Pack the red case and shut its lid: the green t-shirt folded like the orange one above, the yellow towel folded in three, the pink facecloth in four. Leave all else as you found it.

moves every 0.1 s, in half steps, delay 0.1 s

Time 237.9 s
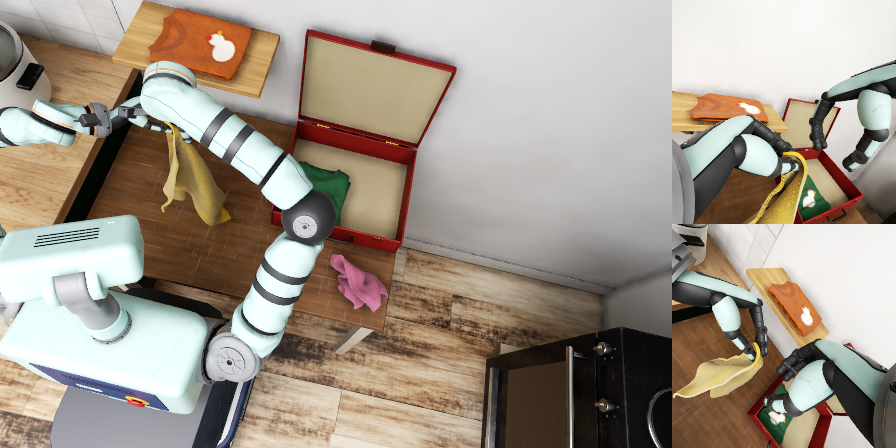C566 R449693379499598480506520598029t513518604i517560605m503560605e507670324 L437700385587545479476500403000t513468605i519455606m503458605e326709367

R523456493502502511500i500503500m500503500
R531466489504506517500 L501494498501500503500
R537486486507508519500t500498500i500502500 L498492499
R542498489510508521500m500501500 L498490499501500503500
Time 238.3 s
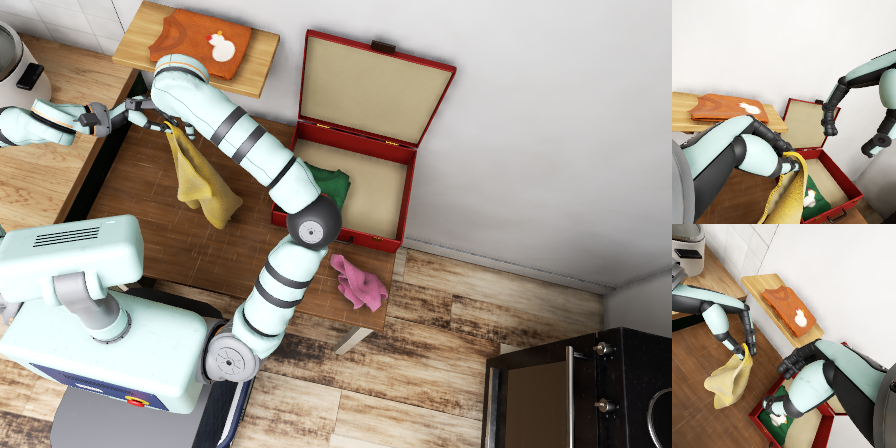C566 R453687378491598482506519598035t513516604i517563605m503564605e511669321 L437700385586546479476500403000t513468605i519455606m503458605e326708367

R544500490510508521500m500501500e560532484 L497488501502500504500
R546500491509510520500i500501500m500501500 L496486502502500504500
R543502492508510521500t500499500m500501500 L495486504500500504500
R539504491508508521500 L492484505500500504500
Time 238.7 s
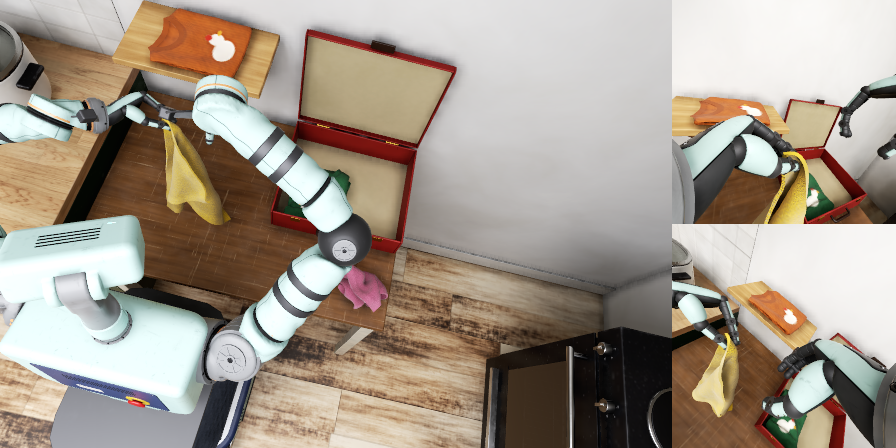C566 R463688376473596491511512599038t512514604i518565605m503565605e527677315 L436698386585548479476500403000t513468605i519455606m503458605e326707366

R537506490509506520500 L492484502502500504500
R539512491509506520500 L492484502502500504500
R538520493508506521500 L491484504501500506500
R538530496508506521500 L491482504501500506500
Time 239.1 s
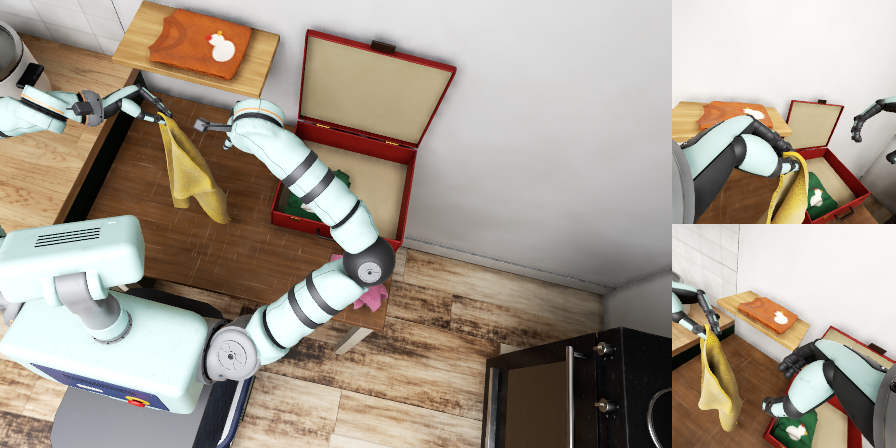C566 R471691375457590499515508599039t512514604i518565605m503565605e538685307 L434695387583551480476500403000t513468605i519455606m503458605e326705365

R538536496509506523500 L491480504502500504500
R535542496509506523500 L490482505502500504500
R531546496508506521500 L490482505501500506500
R527548498508506521500 L490482505501500506500
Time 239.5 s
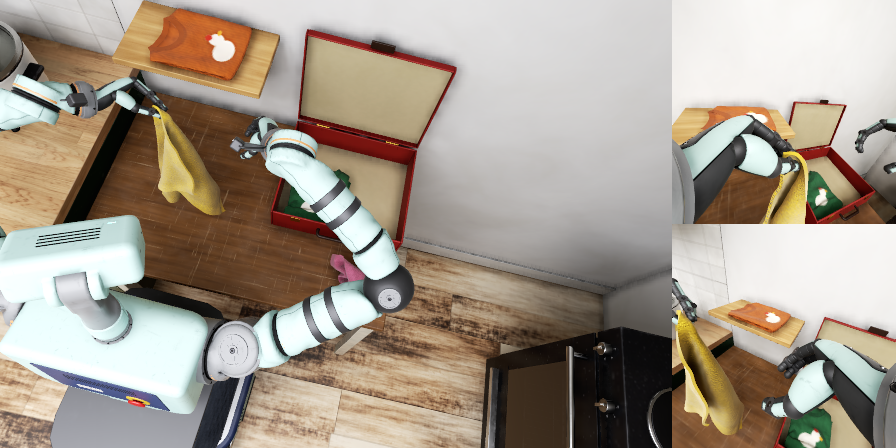C566 R478699375443582508518503598039t512514604i518565605m503565605e547694297 L432692389581555480476500403000t513468605i519455606m503458605e326703365

R522550500509506520500 L490484505502500504500
R514550500509506520500 L490486505502500504500
R507550500508504521500 L491488504501500506500
R503552502507502523500 L491490504
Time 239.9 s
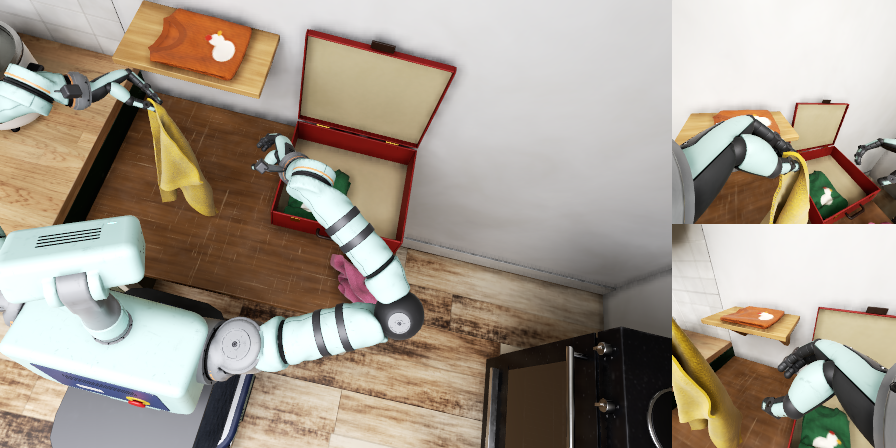C566 R482709376432572515522500598039t512514604i518565605m503565605e551700290 L430689390580557481476500403000t513468605i519455606m503458605e326702365

R503554502506500525500 L492490505501500503500
R501556503506500525500 L492490505
R499560502505500522500 L492490505501500503500
R498562503505500522500 L492490505
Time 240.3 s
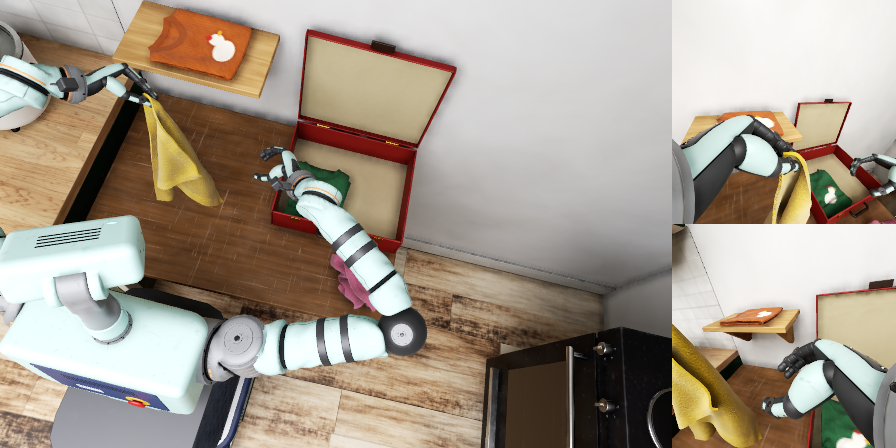C566 R483723377419556519523500597039t512514604i518565605m503565605e554706284 L429687392578560481476500403000t513468605i519455606m503458605e327701365

R497566505507500523500 L492492505501500503500
R493568507507500523500 L492494505502500504500
R490564505505500522500 L495494504
R493538500503500514500
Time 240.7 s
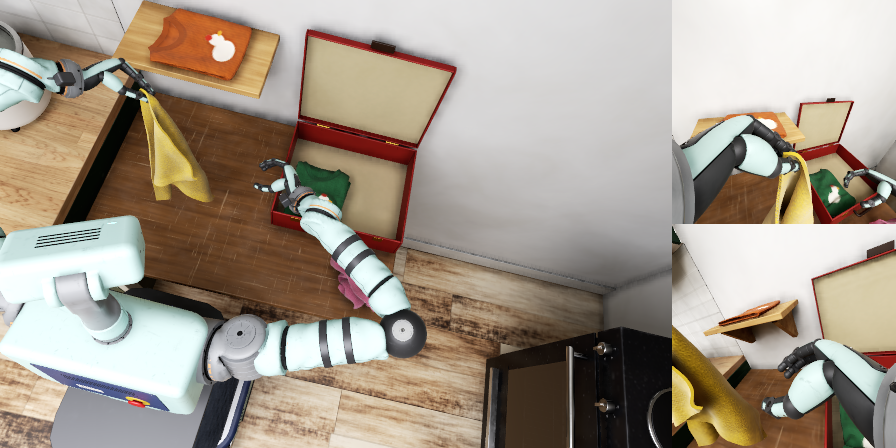C566 R482738379411540521523500597039t512514604i518565605m503565605e555712286 L427686394576562481476500403000t513468605i519455606m503458605e327700365

L497496498
R498498496
hold
hold
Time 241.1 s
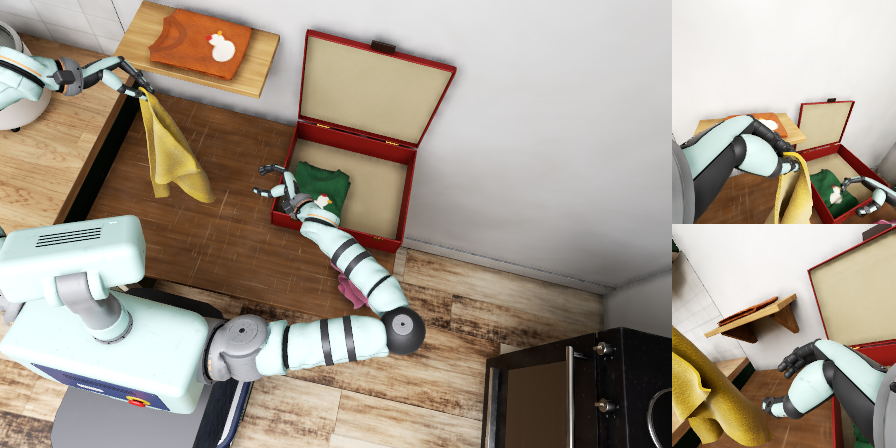C566 R481741378409536521523500597039t512514604i518565605m503565605e555714286 L427686394576562481476500403000t513468605i519455606m503458605e327700364

hold
hold
R496498500 L498498499
hold
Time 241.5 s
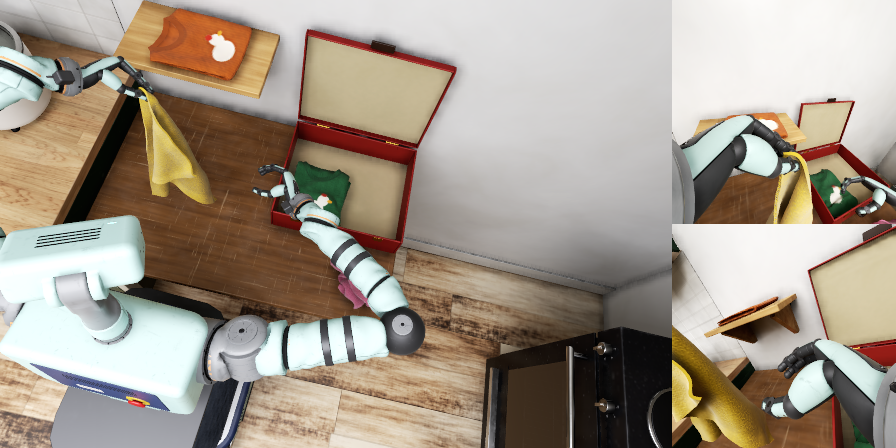C566 R481741379409537521523500597039t512514604i518565605m503565605e555714286 L427686394576562481476500403000t513468605i519455606m503458605e327700364

hold
hold
hold
hold
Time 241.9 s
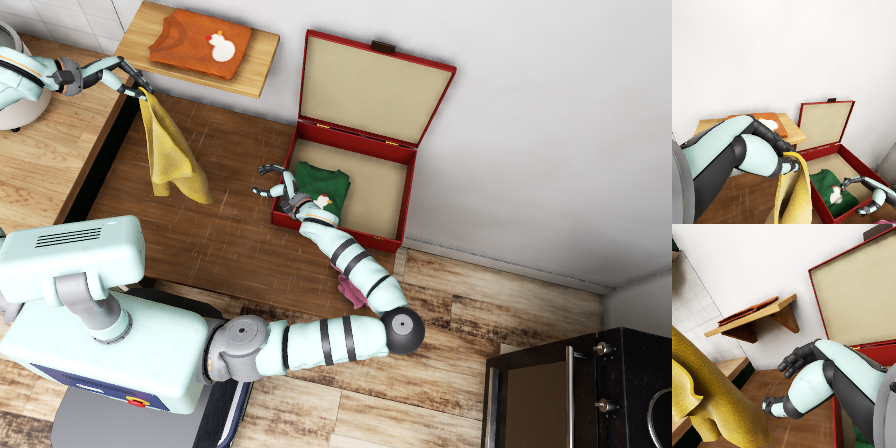C566 R481741379409537521523500597039t512514604i518565605m503565605e555714286 L427686394576562481476500403000t513468605i519455606m503458605e327700364

hold
hold
hold
hold
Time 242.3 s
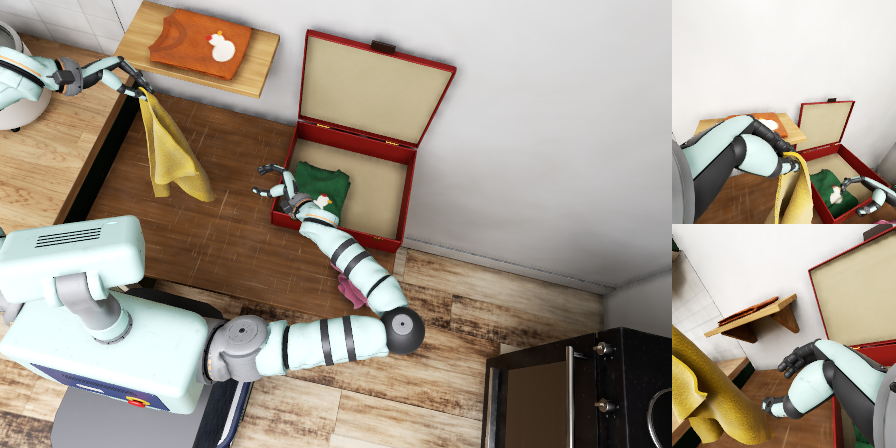C566 R481741379409537521523500597039t512514604i518565605m503565605e555714286 L427686394576562481476500403000t513468605i519455606m503458605e327700364

hold
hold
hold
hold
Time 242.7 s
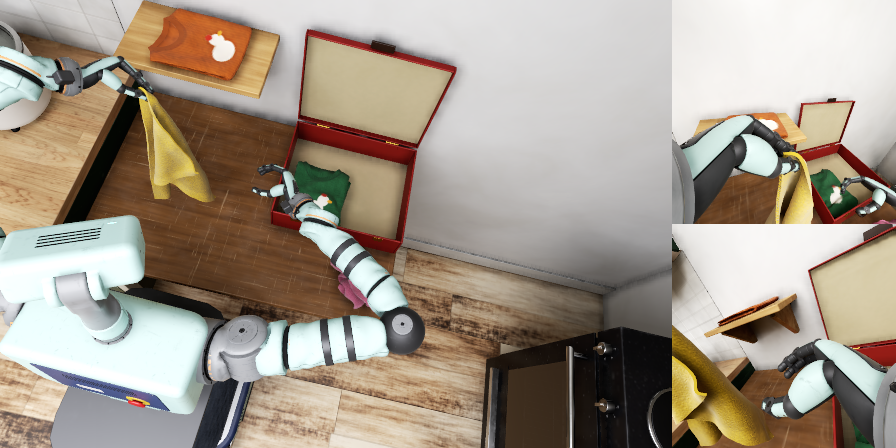C566 R481741379409537521523500597039t512514604i518565605m503565605e555714286 L427686394576562481476500403000t513468605i519455606m503458605e327700364

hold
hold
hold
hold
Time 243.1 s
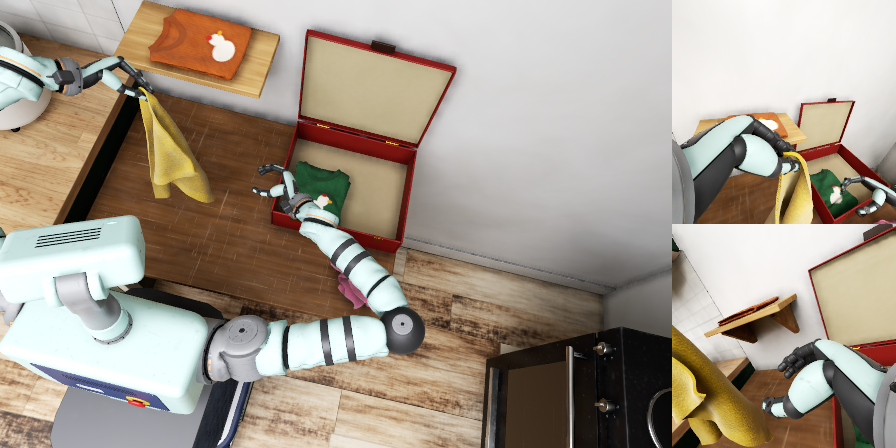C566 R481741379409537521523500597039t512514604i518565605m503565605e555714286 L427686394576562481476500403000t513468605i519455606m503458605e327700364

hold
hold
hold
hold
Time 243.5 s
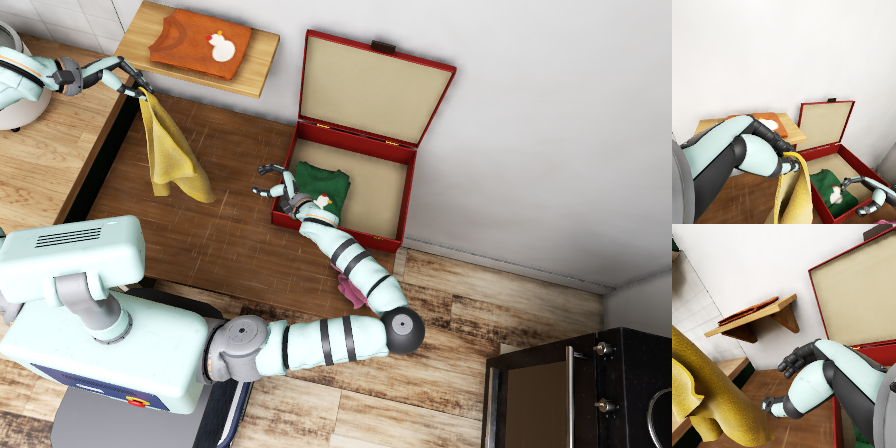C566 R481741379409537521523500597039t512514604i518565605m503565605e555714286 L427686394576562481476500403000t513468605i519455606m503458605e327700364

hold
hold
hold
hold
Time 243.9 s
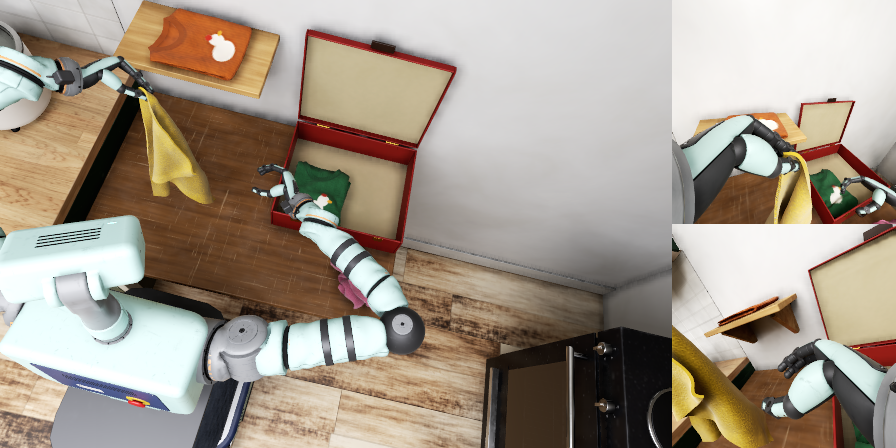C566 R481741379409537521523500597039t512514604i518565605m503565605e555714286 L427686394576562481476500403000t513468605i519455606m503458605e327700364

R472496492500500507500e505538515
R449494487502500515500t500501500e506568520 Le502500501
R448494488505502518500i500499500m500499500 L498498499
R449492491505502518500i501500500
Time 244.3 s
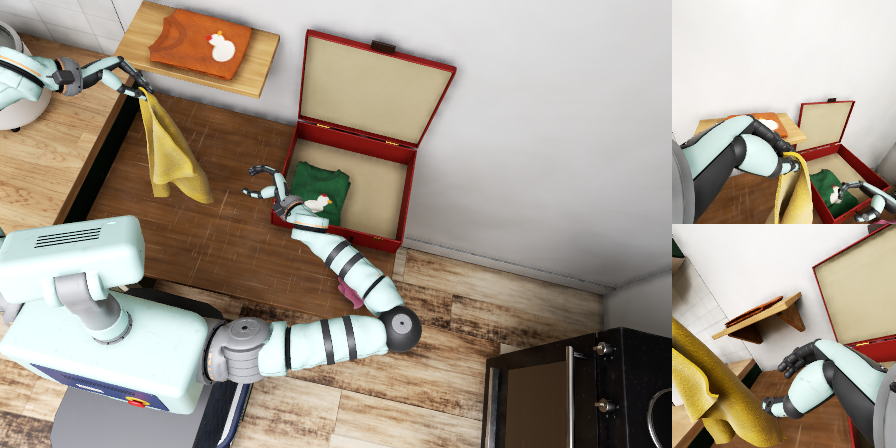C566 R474741377407530521523500597039t512514604i518565605m503565605e556721288 L427686394576562481476500403000t513468605i519455606m503458605e327700364

R447494495504500517500t501504500i500497500m500498500
R444494498503500514500t500501500i500499500m500499500
R443494500502500511500t500504500i500497500m500498500
R445496501502500508500t500501500i500499500m500499500
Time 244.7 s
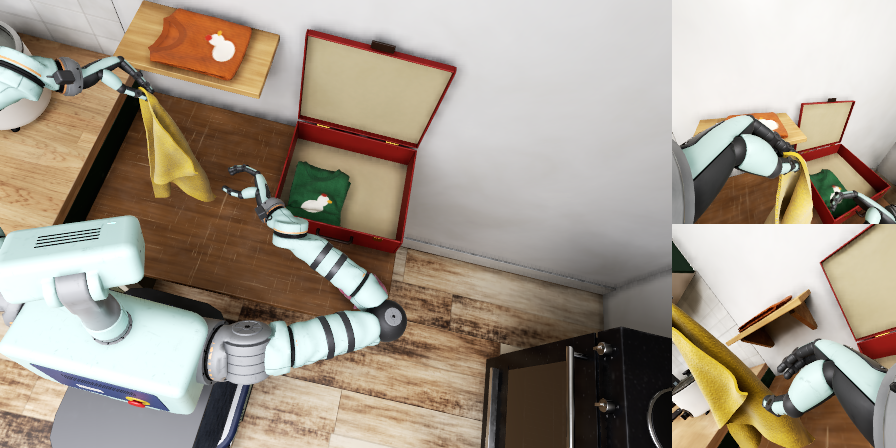C566 R461739377404518523523500597035t513516604i518563605m503563605e553744298 L427686394576562481476500403000t513468605i519455606m503458605e327700364

R444496502502500508500t500499500i500500501
R448496503504500509500i500501500
R468496501
L499496497
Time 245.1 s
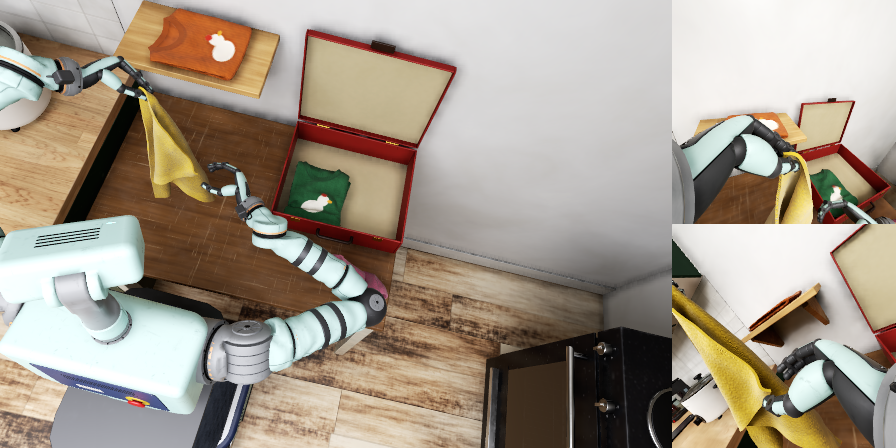C566 R451739378403512523523500597035t513516604i518563605m503563605e546756307 L427687394576562481476500403000t513468605i519455606m503458605e327700364

hold
R500498496
hold
hold
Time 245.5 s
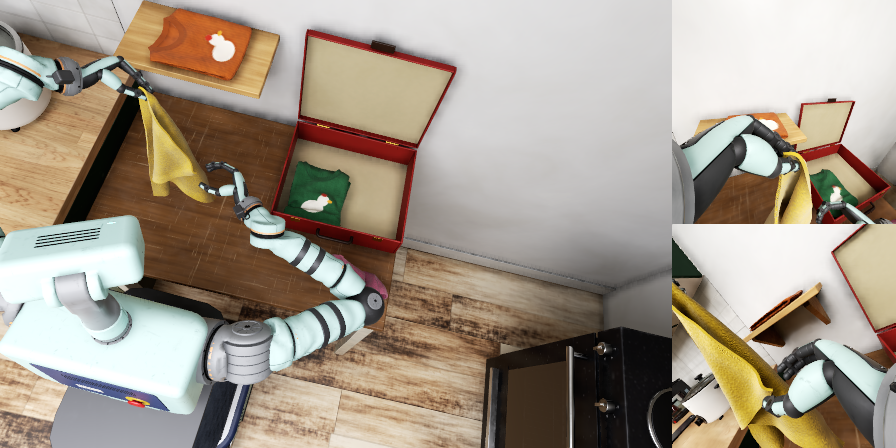C566 R451739378403512523523500597035t513515604i518563605m503563605e546756307 L427686394576562481476500403000t513468605i519455606m503458605e327700364

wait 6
R485500502t500502500i500499500m500499500e492504516
R472502506t501508499i500495499m500497499
R467502507t500501500i500499500m500499500
R465502506t501510498i500494499m500496499
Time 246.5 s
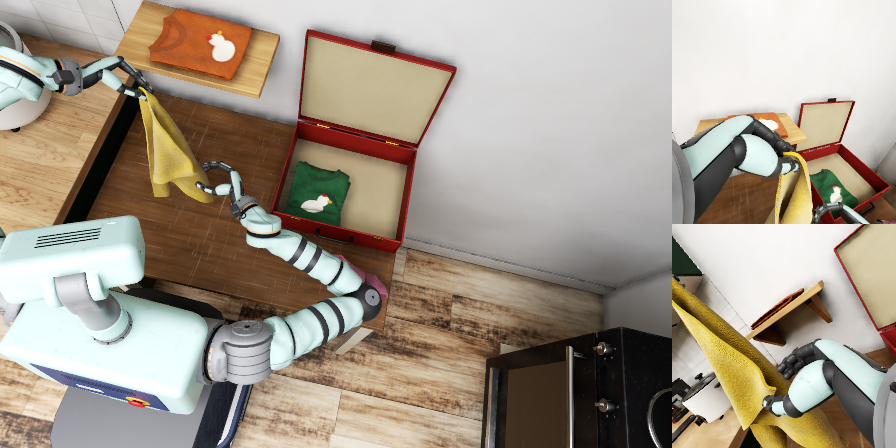C566 R448740379403512523523500597032t513517604i518562605m503562605e544758310 L427686394576562481476500403000t513468605i519455606m503458605e327700364

R468500506t500500501i500500501m500499501
R471500505t500505500i500497500m500498500
R483500501t501514497i499490498m500495499
R494498498t499498500i500499500m500499500
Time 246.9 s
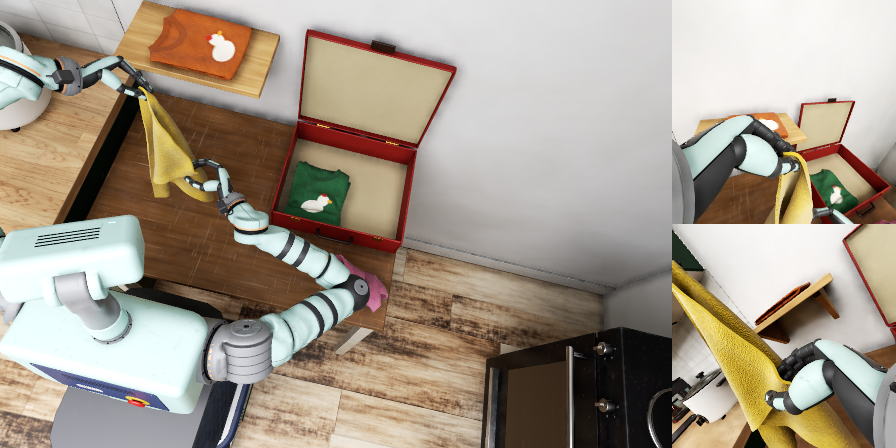C566 R441740381403512523523500597025t513522604i518559605m503560605e538762316 L427686394576562481476500403000t513468605i519455606m503458605e327700364

hold
Rt499496502i500502501m500499501
Rt500501501i500497500m500496500
Ri500496500m500495500
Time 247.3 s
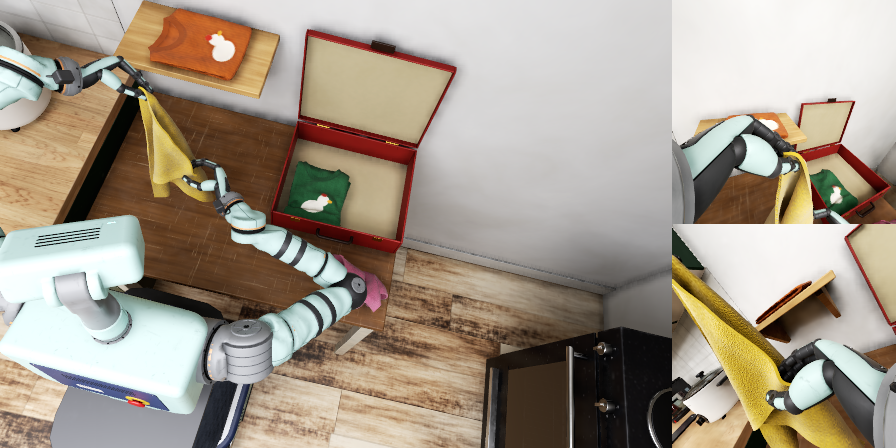C566 R440741381403512523523500597022t512523604i518557605m503557605e537763317 L427686394576562481476500403000t513468605i519455606m503458605e327700364

Rt500505500i500496500m500495500
Rt500505500i500496500m500495500
Ri500496500m500495500
Rt500504500i500496500m500495500
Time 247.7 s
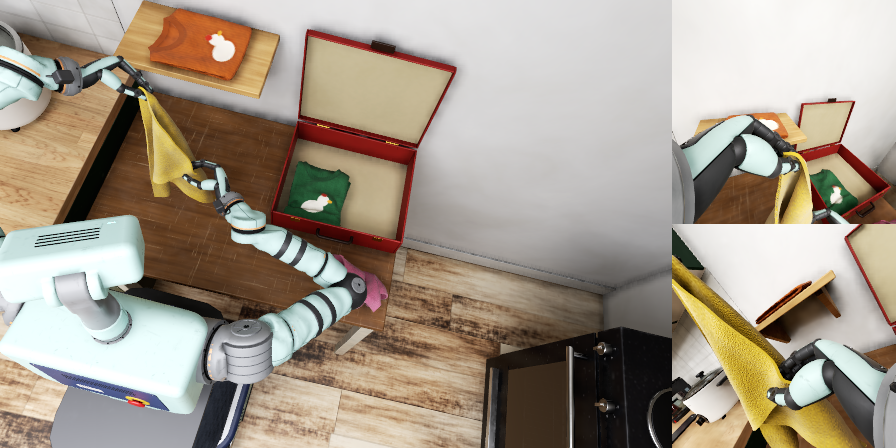C566 R440741381403512523523500597011t513528605i518551605m503551605e537763317 L427686394576562481476500403000t513468605i519455606m503458605e327700364

Rt500504500i500496500m500495500
Rt500504500i500496500m500495500
Rt500505500i500495500m500495500
Rt500505500i500495500m500495500
